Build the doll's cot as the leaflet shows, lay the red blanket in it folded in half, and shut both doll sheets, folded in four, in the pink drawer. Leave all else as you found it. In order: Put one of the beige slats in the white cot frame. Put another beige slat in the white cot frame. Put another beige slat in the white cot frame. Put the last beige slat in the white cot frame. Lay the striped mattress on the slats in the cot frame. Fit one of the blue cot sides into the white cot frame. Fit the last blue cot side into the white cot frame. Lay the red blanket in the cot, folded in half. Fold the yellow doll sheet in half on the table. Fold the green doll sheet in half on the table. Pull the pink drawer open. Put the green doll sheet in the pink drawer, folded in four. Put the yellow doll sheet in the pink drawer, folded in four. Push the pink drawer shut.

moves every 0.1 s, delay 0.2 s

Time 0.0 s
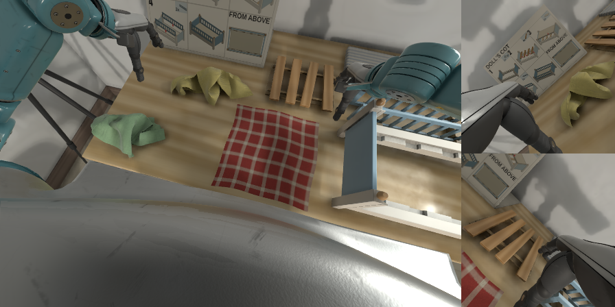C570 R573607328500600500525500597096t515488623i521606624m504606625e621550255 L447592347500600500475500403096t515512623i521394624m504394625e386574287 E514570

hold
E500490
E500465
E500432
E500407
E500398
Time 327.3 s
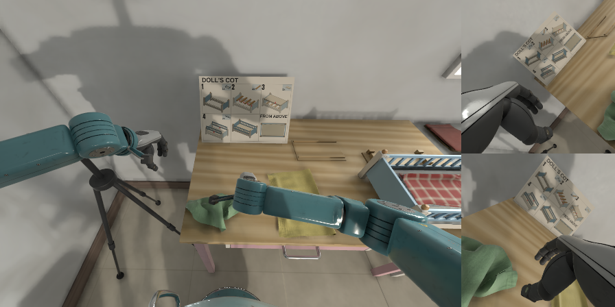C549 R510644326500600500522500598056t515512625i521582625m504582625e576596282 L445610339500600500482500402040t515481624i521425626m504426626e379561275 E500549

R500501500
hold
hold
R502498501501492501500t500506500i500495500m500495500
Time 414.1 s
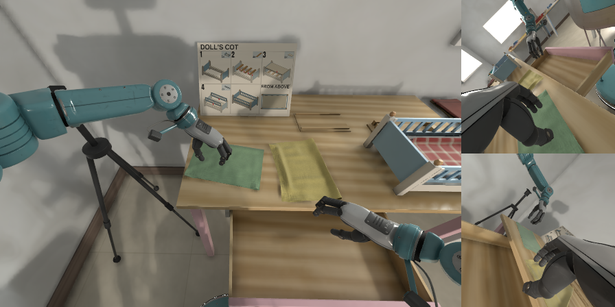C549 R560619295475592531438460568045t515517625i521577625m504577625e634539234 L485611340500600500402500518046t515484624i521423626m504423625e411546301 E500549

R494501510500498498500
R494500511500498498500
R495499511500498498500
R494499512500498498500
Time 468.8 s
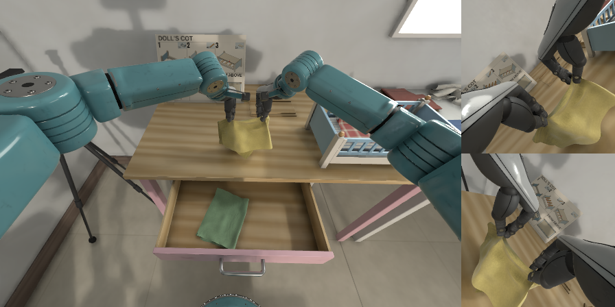C549 R526597377495600500470499596000t515537625i521550626m503551625e583560299 L499597375505600501478502402000t515460625i522450625m506451625e434543306 E500549

hold
hold
hold
hold
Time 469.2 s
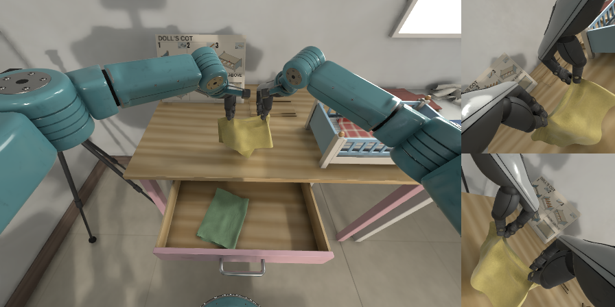C549 R526596376495600500470499596000t515537625i521550626m503551625e583559299 L499596375505600500478501402000t515460625i522450625m506451625e433542306 E500549

hold
hold
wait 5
R500497500 L501502500500500494500
R500495499 L501505499500500489500
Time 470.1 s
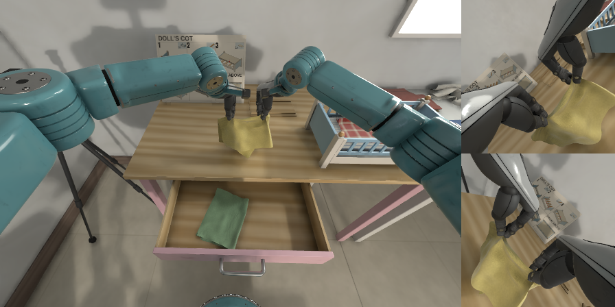C549 R526596377495600500470499595000t515537625i521550626m503551625e583559299 L499596375505600500478501402000t515460625i522450625m506451625e433542306 E500549

R500494498 L500507498500500487500
R500494498 L502506498500500486500
R500494498 L502506499500500486500i496524487
R500494499 L502507499500500486500
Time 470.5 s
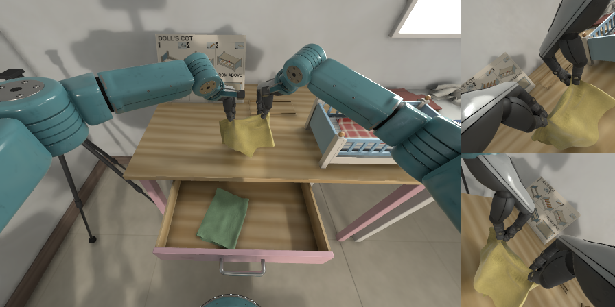C549 R526594376495600500470499596000t515537625i521550626m503551625e583558299 L500597374518598500478504402000t514460625i522452625m506451625e429545305 E500549

R500494498 L502507499500500486500e487512496
R500494498 L502506498500500486500
R501494499 L502506498500500486500
R500494499 L502507498500500486500i496523487
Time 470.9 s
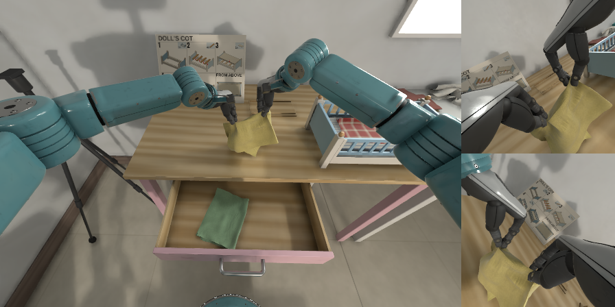C549 R526592375495600500470499595000t515537625i521550626m503551625e584557299 L502600374537593500480508402000t513460625i521453625m506451625e423551304 E500549

R500494498 L502508499500500486500
R500494498 L502507499500500487500
R501493499 L502508498500500487500
R500494499 L502507498500500487500
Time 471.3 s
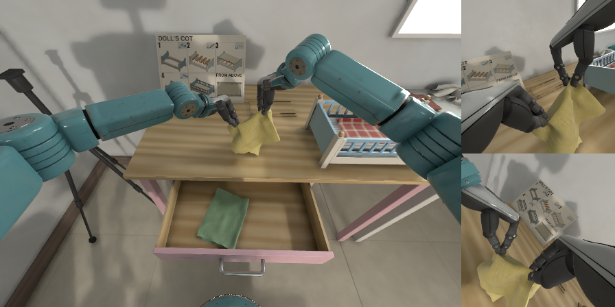C549 R526590375495600500470499595000t515537625i521550626m503551625e584556299 L504602373553585500481511402000t512460624i521454624m506451625e418558301 E500549

R500496499 L501505499500500492500
hold
hold
L499502500
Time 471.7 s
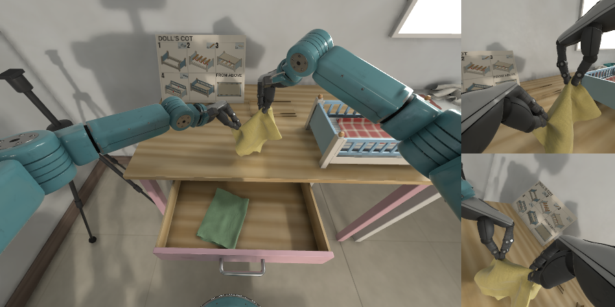C549 R525587374495600500470499595000t515537625i521551626m504551625e585555299 L505604372568573499484514402000t512460624i522454624m506451626e416564299 E500549

hold
hold
hold
hold
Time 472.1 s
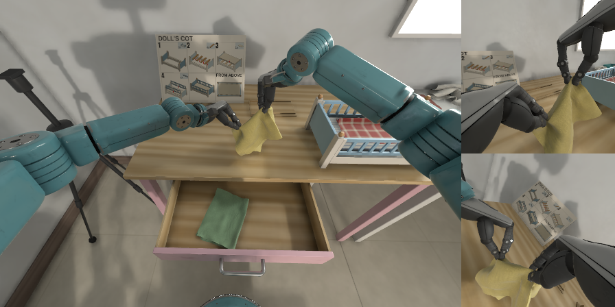C549 R526587374495600500470499595000t515537625i521551626m504551625e585555299 L505604372568573499484514402000t512460624i522454624m506451626e416564299 E500549

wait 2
Lt508464481
Lt506473487i498513493m499506495
Lt504495497i499495500m499492499
L500501500500500500500t503513500i500481502m498485500
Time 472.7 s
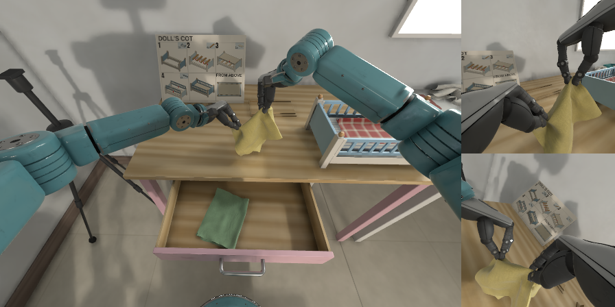C549 R526587374495600500470499596000t515537625i521551626m504551625e584555299 L505604372568573499484514402000t512460624i522454624m506451626e416564299 E500549

L500501500t504517500i501478501m499482500
Lt504519501i500479500m499485501
Lt501509500i500491499m500493500
Lt500502500i500498500
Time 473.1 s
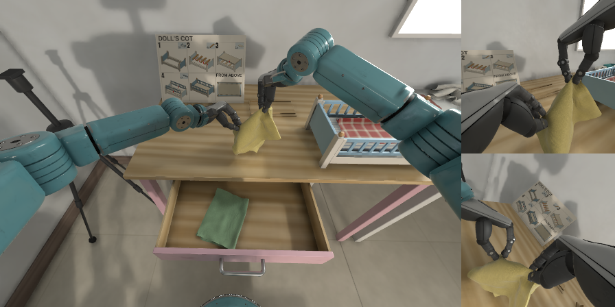C549 R526587374495600500470499596000t515537625i521551626m503551625e585555299 L505605372568573499484514402007t514464624i521443625m505440625e416564299 E500549

Lm500501500
hold
hold
hold
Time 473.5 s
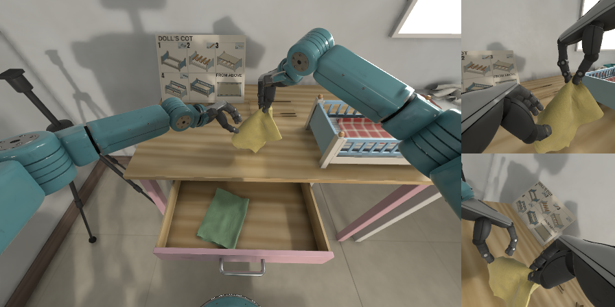C549 R526587374495600500470499596000t515537625i521551626m503551625e585555299 L505605372568573499484514402031t515476624i521430625m504430625e416564299 E500549

hold
L494494500t500501500i500499500m500499500
L488487500t500507500i500493500m500493500
L484486500t500512500i500488500m500488500
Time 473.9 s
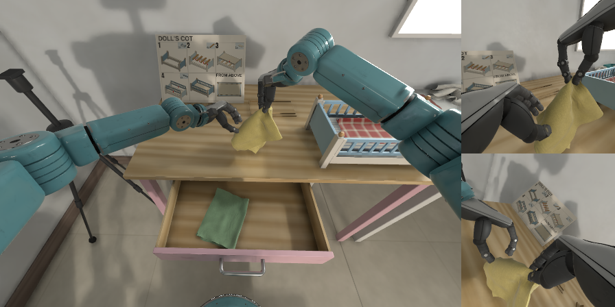C549 R526587374495600500470499596000t515537625i521551626m503551625e585555299 L505605372568573499484514402030t515476624i521431625m504431626e416564299 E500549

L485489500m500489500
L486495501504503502500e489492498
L488500501509506504500
L489505501512508506500i500499500
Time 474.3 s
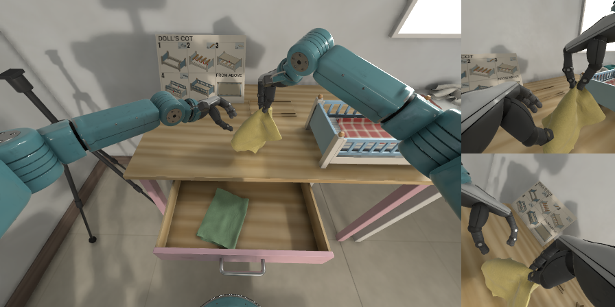C549 R526587374495600500470499595000t515537625i521551626m503551625e585555299 L499600373568573500484515402050t515485624i521421625m504420626e411561298 E500549

L489508501513508506500
L489510501513508506500
L488511501513508506500
L489511501513508506500
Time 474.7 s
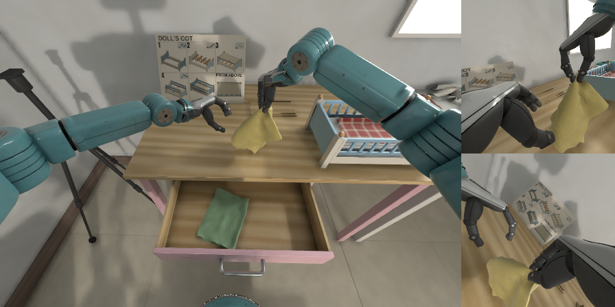C549 R526587374495600500470499595000t515537625i521551626m503551625e585555299 L495600373564577504474526407055t515488624i521419625m504418626e408560297 E500549

L489511501513508506500
L489512501513509507500
L488512501513509507500
L489512501513509506500
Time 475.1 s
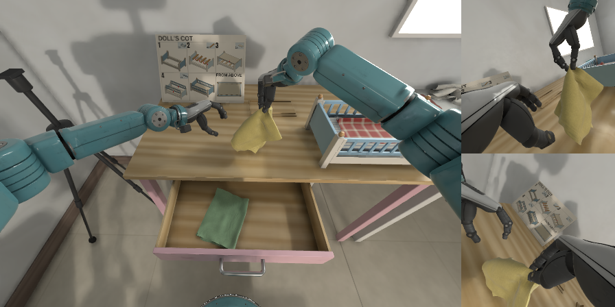C549 R526587374495600500470499595000t515537625i521551626m503551625e585555299 L489606374557581513459542419055t515488624i521418625m504418626e406565294 E500549

L489512501513508506500
L489512501513508506500
L489511501513509507500
L489512501513509507500
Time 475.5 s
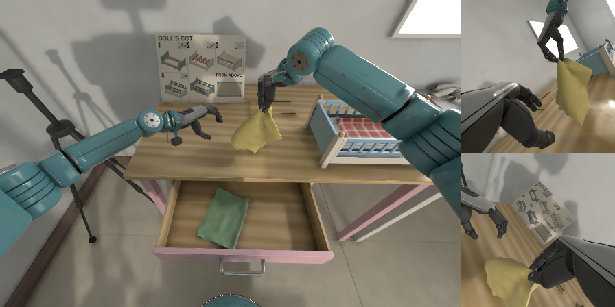C549 R526587374495600500470499595000t515537625i521551626m503551625e585555299 L485610375553583520447550431055t515488624i521418625m504418626e406575290 E500549

L490511501513508506500
L494507500508505504500
hold
hold
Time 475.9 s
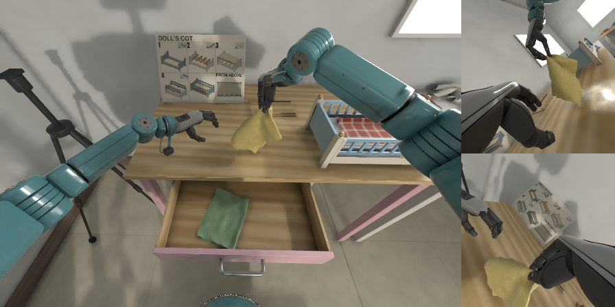C549 R526587374495600500470499595000t515537625i521551626m503551625e585555299 L480615376548582531434557451055t515488624i521418625m504418626e409582287 E500549

hold
R500496498 L501498499495500496500t500494500i500505500m500505500
R500492496 L502495498490500493500
R500489495 L504494497487501492500i500505500m500505500
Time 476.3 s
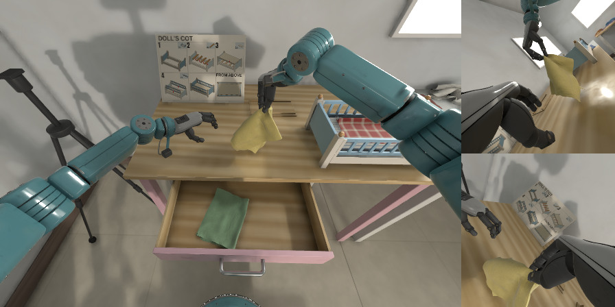C549 R526587374495600500470499595000t515537625i521551626m503551625e585555299 L479616376547582532432557454055t515488624i521418625m504418626e409582287 E500549

R500490495 L504494496487501492500t500496500i500505500m500506500
R500490495 L504494496487500492500t500496500i500505500
R500490495 L503494496487500492500
R500489495 L504494496487501492500t500493499i500505499m500503499e504495505
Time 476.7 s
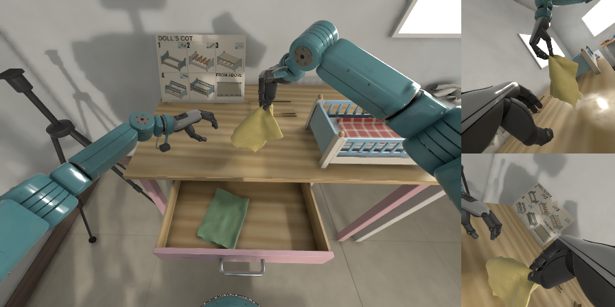C549 R526583372495600500470499596000t515537625i521551626m503551625e586554299 L481614374556581518438556445043t515482624i521424625m504424626e411581289 E500549

R500490495 L504495496487501491500t500499500i500501500m500501500e504495505
R500490495 L504495496488501491500e505497504
R500490495 L504495496488500492500i500498500m500499500
R500489495 L504495497487500492500i500499500
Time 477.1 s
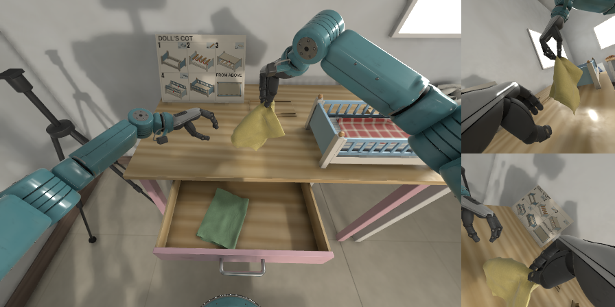C549 R526579370495600500470499595000t515537625i521551626m503551625e587552299 L482611371566575502444551435033t515477624i521430625m504428625e412580290 E500549

R500489495 L504495496487501492500
R500490495 L503495496487501492500
R500491495 L503496496487500492500
R500490495 L504496496487500491500
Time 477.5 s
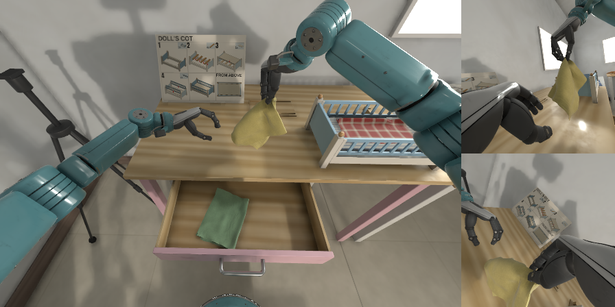C549 R526575368495600500470499596000t515537625i521551626m503551625e587550299 L484609369574566489449544426036t515479624i521428625m504428625e414579292 E500549

R500489495 L504496496487501492500
R500489495 L504495496487501492500
R500490495 L504495496488500492500
R500490495 L504496495488500492500
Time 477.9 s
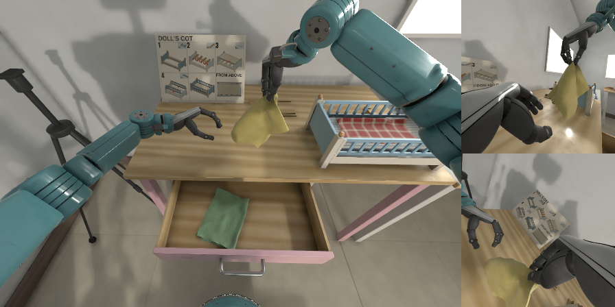C549 R526571366495600500470499595000t515537625i521551626m503551625e588548299 L486606367581555478453537420036t515479624i521428625m504427625e417579293 E500549

R500490495 L504496495487501492500
R500490495 L505496495487501491500
R500490495 L505496495487501491500
R500490495 L504496495487500492500
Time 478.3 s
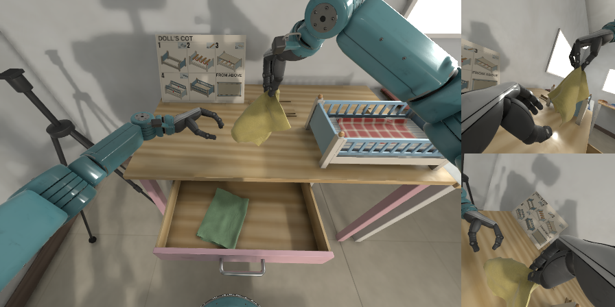C549 R526566364495600500470499595000t515537625i521551626m503551625e588547299 L488604365586538467456525414036t515479624i521428625m504427625e419580293 E500549

R500490495 L504496496487500492500
R500490495 L504496496488501492500
R500490495 L505497495488501492500
R500490495 L505496494487501491500
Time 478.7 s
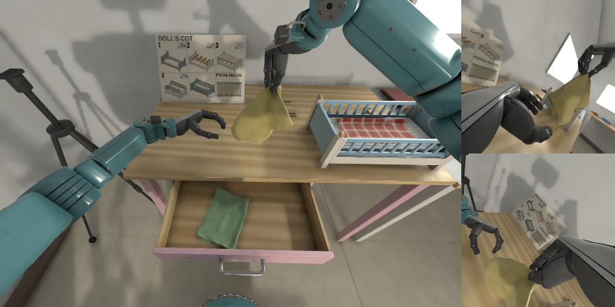C549 R526562362495600500470499595000t515537625i521551626m503551625e589545299 L490601363590521461458513410036t515479624i521428625m504427625e421582292 E500549

R500490495e502492499 L504496495488500492500e505510494
R500494497 L503497497492500495500
hold
hold
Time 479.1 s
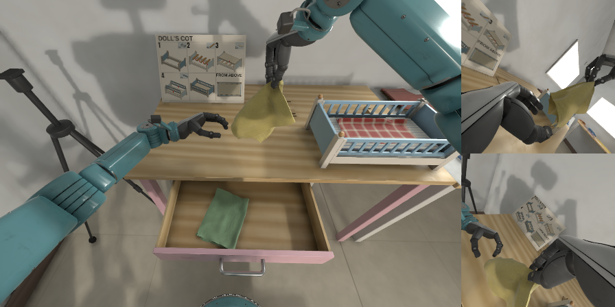C549 R525558360495600500470499595000t515537625i521551626m503551625e589542299 L492599361591504458458503409036t515479624i521428625m504427625e423584291 E500549

hold
hold
hold
hold
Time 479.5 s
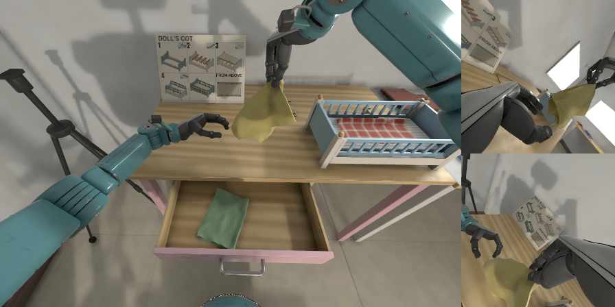C549 R526557359495600500470499596000t515537625i521551626m503551625e589542299 L492599360591500458458500409036t515479624i521428625m504427625e423585291 E500549

hold
hold
hold
hold
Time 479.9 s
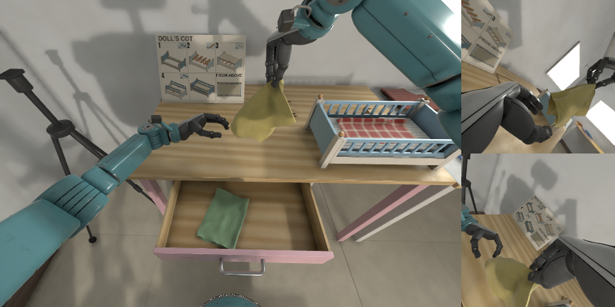C549 R526557359495600500470499596000t515537625i521551626m503551625e589542299 L492599360591500458458500409036t515479624i521428625m504427625e423585291 E500549

hold
hold
L505498496
L511497493
